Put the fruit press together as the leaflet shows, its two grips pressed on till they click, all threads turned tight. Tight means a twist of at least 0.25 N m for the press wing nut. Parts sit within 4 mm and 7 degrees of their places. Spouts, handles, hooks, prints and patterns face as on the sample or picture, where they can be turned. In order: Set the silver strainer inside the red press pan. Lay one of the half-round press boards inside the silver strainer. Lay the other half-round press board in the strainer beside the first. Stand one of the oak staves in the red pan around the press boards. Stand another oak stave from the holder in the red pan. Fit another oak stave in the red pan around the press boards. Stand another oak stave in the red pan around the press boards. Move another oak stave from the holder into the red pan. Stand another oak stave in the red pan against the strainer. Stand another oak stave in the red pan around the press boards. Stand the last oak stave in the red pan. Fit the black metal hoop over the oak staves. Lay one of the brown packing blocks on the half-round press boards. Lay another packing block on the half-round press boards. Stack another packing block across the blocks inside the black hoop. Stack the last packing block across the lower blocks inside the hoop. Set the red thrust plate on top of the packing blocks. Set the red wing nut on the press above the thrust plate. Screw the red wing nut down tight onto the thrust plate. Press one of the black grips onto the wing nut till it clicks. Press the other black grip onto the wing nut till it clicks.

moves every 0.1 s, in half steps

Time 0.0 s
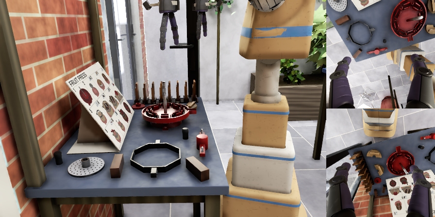C519 R541519551501600500467500406126t500426646i500574647e571438597 L503519478500600500534500594126t500575646i500426647e535438434

R503498501 L503496501t500499500i500501500
R506490511 L501496491501490502500t500488500i500512500
R511480528500498500500 L497492475503474503500i500512500e516500479
R518478555500494500500 L497490458508456504500t500490500i500511500e530502461
R525486585500492500500 L496490444512440504500t500493500i500511500e543504450
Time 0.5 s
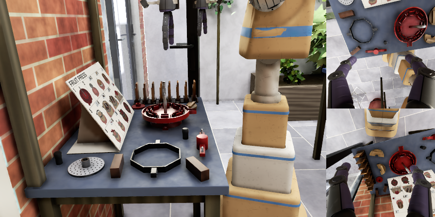C519 R543516559500600500469500405126t500426646i500574647e573436603 L502519471498600504512496599105t500561646i500440647e539438430

R529498605500490500500 L499494441514430503500t500494500i500511500e547512444
R530510615500488500500 L503500439517422500500t500495500i500511500e548522441
R531518617500484500500 L508508448520422497500t500494500i500511500e543536439
R529524613502484499500 L510514458523426493500t500493500i500511500e538544441
R529530613502482499500 L514522469526426488500t500492500i500511500e533552445
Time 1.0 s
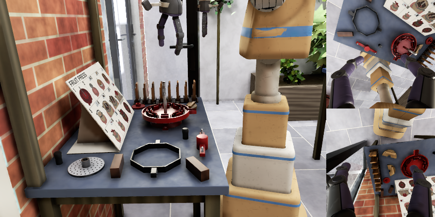C519 R550520587500600499481499402126t500426646i500574647e580437630 L502521458493598520448479583078t500551647i500457647e551446414

R529534607502484499500 L515528484527430486500t500492500i500511500e527554453
R529542605502484499500 L516534498529434481500t500492500i500512500e521562458
R528550603502486499500 L518538513531436475500t500492500i500510500e511576462
R525558591502488499500 L518542532532438471500t500493500i500506500
R520560571502492499500 L520542552532442467500t500489500i500504500
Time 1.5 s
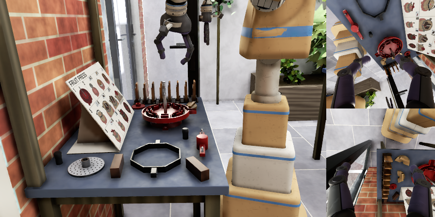C519 R556533612501600499494499400126t500426646i500574647e590445650 L506531462495590543408479534052t500539647i500470647e556464403

R513554546503494501500 L523540573530448461500t500492500i500502500
R507542525 L525536589530452455500t500487497i500521494e458602503
R506526511501498502500 L528530603524458450500t500495499i500500499e440632522
L532522614520466450500e426624541
R503500501500500500500 L539512620510474452500e419590558
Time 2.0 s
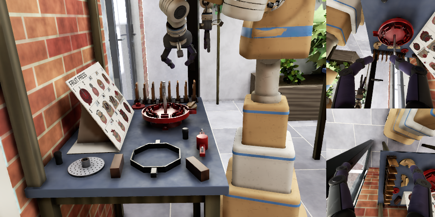C519 R557541617500600500496500400126t500426646i500574647e590452655 L512539487510578562401516496037t500528645i500474646e545491405

L544506622501478451500t500501501i500496501e413558571
L550502616484480452500e406530586
L556500609471480456500e396508609
L551502584458476467500e407480610
L540506555449472478500e420448605
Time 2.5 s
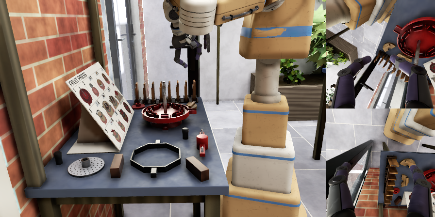C519 R557541617500600500496500400126t500426646i500574647e590452655 L525541513528583548416546470040t500529646i500472646e521497428

L522508519448470492500e442424584
L507508495447468501500e461410572
L489504476450464510500e475410559
L474500465454460515500e489408549
L470496460462462518500e498420541
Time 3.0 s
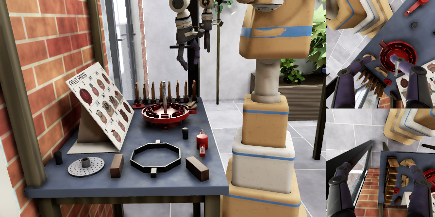C519 R557541617500600500496500400126t500426646i500574647e590452655 L522543509514598516431521431040t500529646i500472646e512476445

L468490461467466519500e502426533
L472488466475472518500e505440526
L479488472482478515500e507456519
L487492482489486511500e505472513
hold
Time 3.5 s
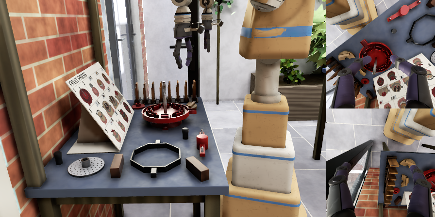C519 R557541617500600500496500400126t500426646i500574647e590452655 L516541502500600500445500416040t500529646i500472646e513462450

hold
hold
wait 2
R504496499 L506496498
R506496498
hold
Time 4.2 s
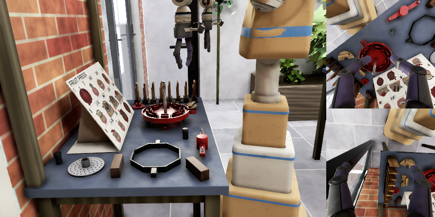C519 R557541617500600500496500400126t500426646i500574647e591452655 L516541501500600500445500416040t500529646i500472646e514462450

hold
L501496497
L489490483499496503500e507490489
L473484463498492505500e516478475
L451492437495486510500e527466458
L434508420495482515500e533464456
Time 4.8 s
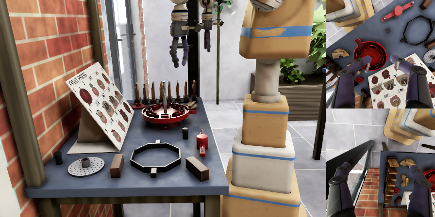C519 R557541617500600500496500400126t500426646i500574647e590452655 L511540495496600498450497414040t500529646i500472646e517458445

R501496497 L420520411492476520500e530470459
L413526411493474522500e519492465
L413530415493470526500e508516469
L412536418494468530500e502530471
L412540424495466532500e495544476
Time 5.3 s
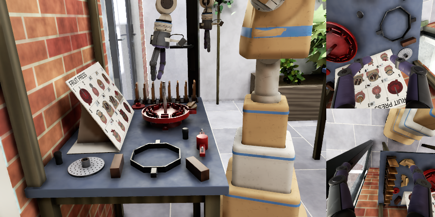C519 R557541617500600500496500400126t500426646i500574647e590452655 L488547473479597490473485405040t500529646i500472646e522457435

L411542427496464536500
L409546429497462537500
L408548432500462539500e491560486
L408554436502464540500e492578484
L409556440504468539500e494584485
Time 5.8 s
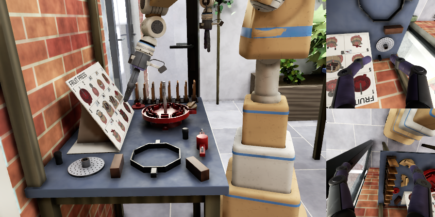C519 R557541617500600500496500400126t500426646i500574647e591452655 L464559454456587479510481402040t500529646i500472646e520472430

L407564441504470539500
L409568444505472537500
L412574454506478534500
L419578462507482529500
L433582470507486525500
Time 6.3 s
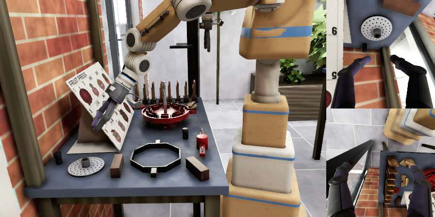C519 R557541617500600500496500400126t500426646i500574647e591452655 L440578440439574470536492407040t500529646i500472646e517489434

L452580480506488521500
L473566491504492518500
L490548502504496511500
L500524504
L504508505
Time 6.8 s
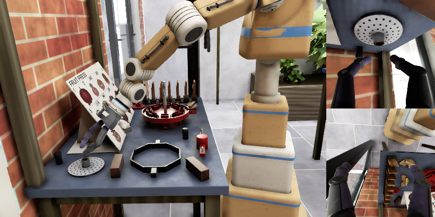C519 R557541617500600500496500400126t500426646i500574647e591451655 L432592437433567468543499410040t500529646i500472646e515504442

L505500502501500502500
L505498502
hold
L503498501
L501512502
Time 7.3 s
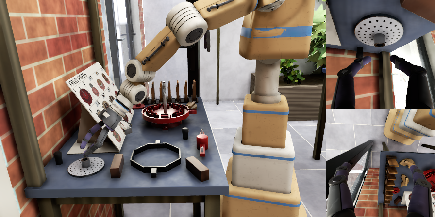C519 R557541617500600500496500400126t500426646i500574647e591452655 L432593437433567468543500410040t500529646i500472646e516504442

L501526502
L501536504
L501536502
L501532502
L503524501t500494500i500506500
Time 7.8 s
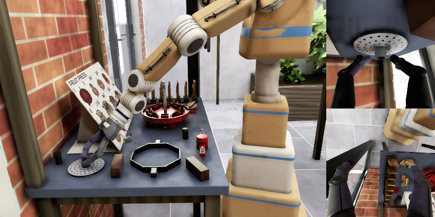C519 R557541617500600500496500400126t500426646i500574647e591452655 L431602437433567468543500410040t500529646i500472646e517513449

L504510500t500488500i500512500
L504502500t500488500i500512500
Lt500493498i500510497
Lt500485493i500522490
Lt500476487i500534481
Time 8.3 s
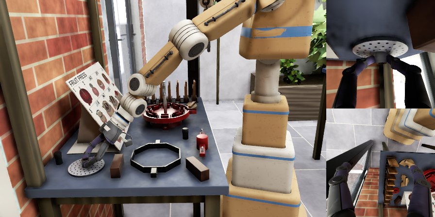C519 R557541617500600500496500400126t500426646i500574647e591452655 L431604437433567468543500410019t500518646i500483646e517516451

Lt500474487i500536480
Lt500474487i500536479
hold
L504492500
L505490502
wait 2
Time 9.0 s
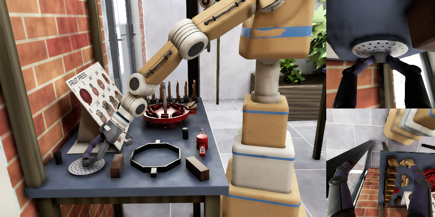C519 R557541617500600500496500400126t500426646i500574647e591452655 L431604437433567468543500410017t500517645i500483645e517515450

hold
L504468500
L509440501
L524410506500502500500
L545392513
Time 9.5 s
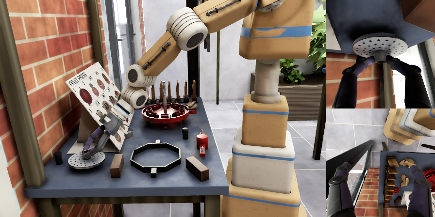C519 R557541617500600500496500400126t500426646i500574647e591451655 L433594438433567468543500409017t500517645i500483645e516505442

L561386520500504500500
L572388526500504500500e525428435
L578396537499506498500
L581402546499508498500
L582414559501510497500
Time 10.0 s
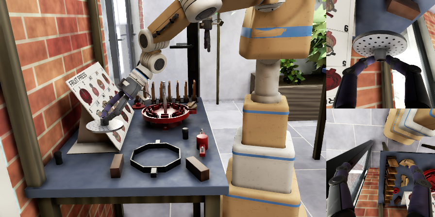C519 R557541617500600500496500400126t500426646i500574647e591452655 L451568446432568472538500407017t500517645i500483645e523488424

L583422574501512497500
L579436586499512498500e463464555
L573448599499514498500e443440594
L570460606499516498500e438412636
L569470609497516499500e448404669
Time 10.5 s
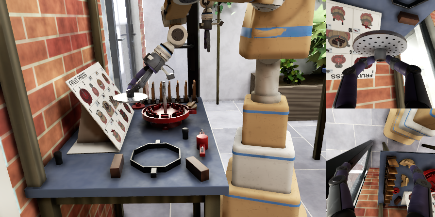C519 R557541617500600500496500400126t500426646i500574647e590452654 L470554468430569482525501403017t500517645i500483645e515475439

L564476608498516501500e469416691
R504498500 L563484611498516501500e495430696
L562490615500518500500e524440700
L561494618500518500500e551450694
L558498615498518501500e564472664
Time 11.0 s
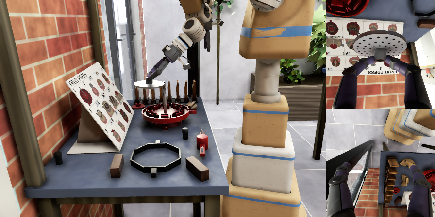C519 R557541617500600500496500400126t500426646i500574647e590451654 L485551497427568493510501400017t500517645i500483645e515458488

L557504613498518501500e557498624
L554506606500518500500e549512591
L545508592501516502500
L533508566501512502500e519526540
L522508543501508502500e500530517
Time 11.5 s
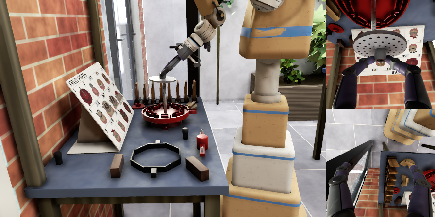C519 R557541617500600500496500400126t500426646i500574647e590451654 L496553523426567502496499400017t500517645i500483645e527460513

L511504519
hold
hold
hold
hold
hold
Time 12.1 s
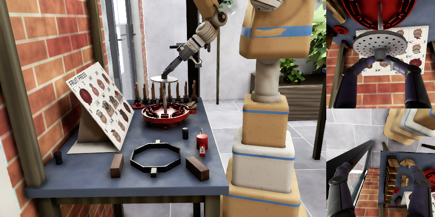C519 R557541617500600500496500400126t500426646i500574647e590451655 L498554526426567504494500400017t500517645i500483645e527463514

L500500494
hold
hold
hold
L500494496500500494500
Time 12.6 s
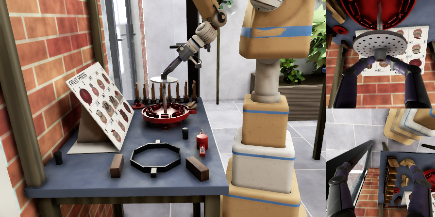C519 R557541617500600500496500400126t500426646i500574647e590451655 L497555525426567504494500400017t500517645i500483645e527463513

L496492495502502489500e484472463
L495490493502502489500e485466461
L497490497501502491500e491472469
Le492484479
L502496499501500497500
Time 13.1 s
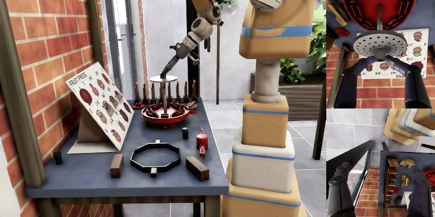C519 R557541617500600500496500400126t500426646i500574647e590451655 L496554525431572505493501400017t500517645i500483645e524457507

hold
hold
hold
L502500495
L502504495
L503506497
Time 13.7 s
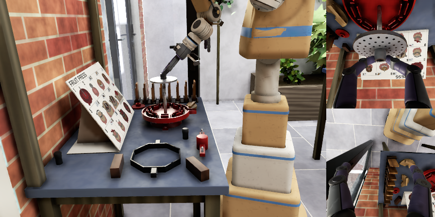C519 R557541617500600500496500400126t500426646i500574647e590451655 L496554525431573505493501400017t500517645i500483645e524458506

L503506497
L503506497
L503506497
L501506497
L501506497
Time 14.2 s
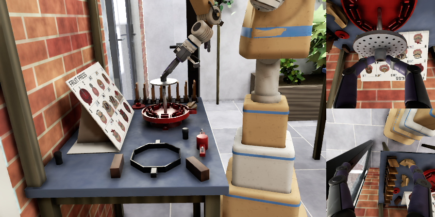C519 R557541617500600500496500400126t500426646i500574647e590451655 L496557525431573505493501400017t500517645i500483645e524460507

hold
hold
hold
L503518497
L503540497
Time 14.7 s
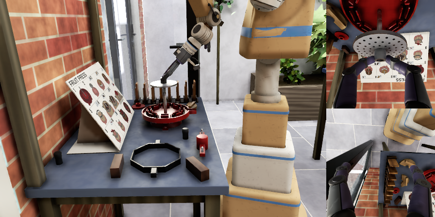C519 R557541617500600500496500400126t500426646i500574647e590451655 L496560525431573505494501400017t500517645i500483645e523462508

L503558497
L502566499
L504570499e485578499
Re498502501 L503572497e484580491
L502572495e482586479
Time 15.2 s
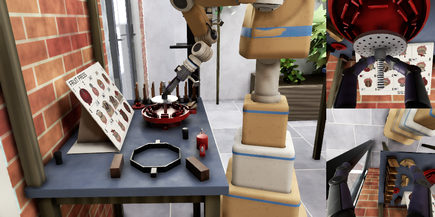C519 R557541617500600500496500400126t500426646i500574647e590452655 L496578525431573505494501400017t500517645i500483645e521480510

L503568497e487576482
L503556497e493564481
L503544497e492552478
L503528497
L503516497
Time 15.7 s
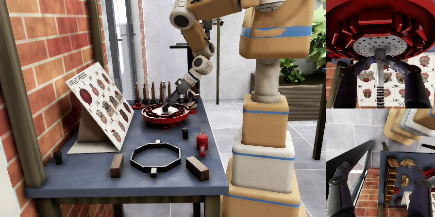C519 R557541617500600500496500400126t500426646i500574647e591452655 L496591525431572505494501400017t500517645i500483645e519496506

L504506499
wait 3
L501496497t500481492i500529486
Lt500493498i500511497
L501494497t500501500i500499500
L501490497t500503500i500497500
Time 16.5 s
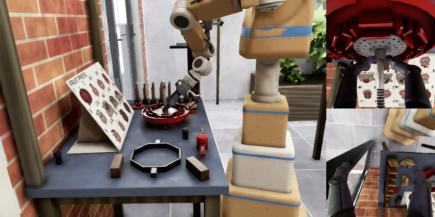C519 R557541617500600500496500400126t500426646i500574647e590452655 L496591525431573505493501400020t500518646i500482646e519496505

L501472497500502500500t500504499i500496499
L503450497499502496500t500506500i500495500
L511420496494506489500
L521396494488512485500i500497501e490384485
L534386489483520478500e495356470
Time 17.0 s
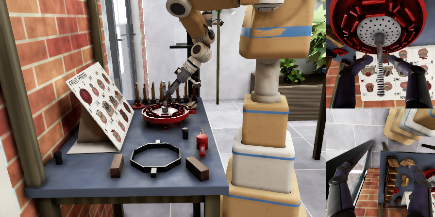C519 R557541617500600500496500400126t500426646i500574647e590452655 L498576524436577506488498401032t500525645i500476646e516481503

L544388481479524472500e499358445
L549388471477528466500e495370408
L552394461478532463500e502388386
L551400447482534462500e510404368
L546410436485530465500e517426363
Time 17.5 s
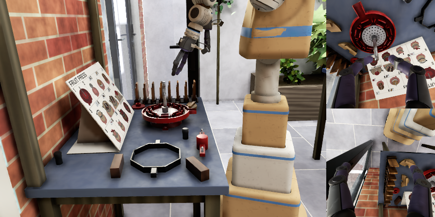C519 R557541617500600500496500400126t500426646i500574647e590452655 L510550516461592504462487408033t500525646i500475647e517450481

L535428429489524472500
L524448427492520479500
L512480442494512485500
L505504462496508491500
L503510484496504495500
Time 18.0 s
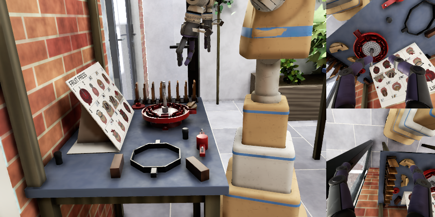C519 R557541617500600500496500400126t500426646i500574647e590452655 L516540501477597503447490416033t500525646i500475647e521444456

hold
L504498499
hold
B500501501
L502498499 B500508506
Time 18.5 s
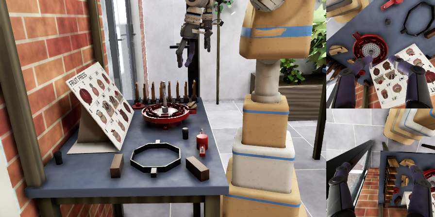C519 R557541617500600500496500400126t500426646i500574647e590452654 L516541501478597502446489417033t500525646i500475647e520445455

B500520516
B499535528
B498548538
B497556544
B496563550
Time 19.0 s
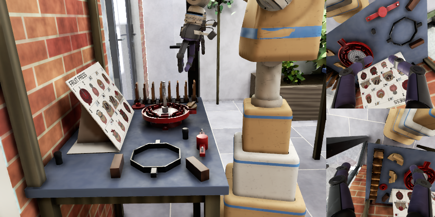C519 R543541593500600500506500400126t500426646i500574647e572451633 L514541473478597499455489411033t500525646i500475647e524445427

B496563550
B497562549
B497556545
B498544536
B499531525
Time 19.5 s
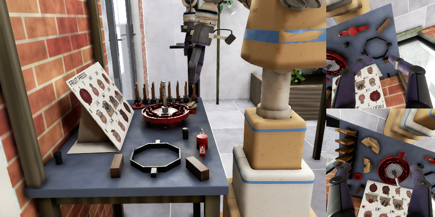C519 R527541552500600501522500403126t500426646i500574647e550452599 L518541429478597496470490405033t500525646i500475647e534445388

B500516513
hold
hold
hold
hold
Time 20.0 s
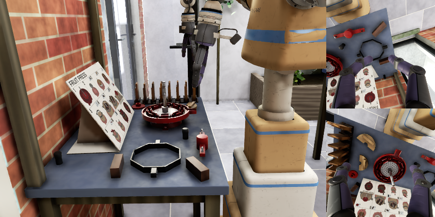C519 R526541549500600500524500403126t500426646i500574647e547452593 L519541425478597495472489405033t500525646i500475647e536445383

R489492504501500502500t500502500i500498500 L502498495
R471492519500502504500t500512500i500488500
R449518536499504509500
R433550544499506513500t500510499i500490499
R428574548498508518500t500507499i500490499
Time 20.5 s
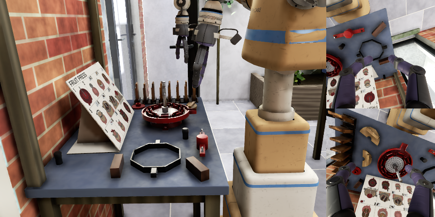C519 R516545554495600499522500403107t500438646i500561647e547456596 L519541425478597495472489405033t500525646i500475647e536445383

R431584545498510522500t500506500i500489500
R441592541498510524500t500505500i500488500e492562520
R446598537497510527500t500506500i500487500e494572519 L504498499
R452604531496508525500t500507500i500488500e500584523
R460606525496508523500t500508500i500488500e501594519
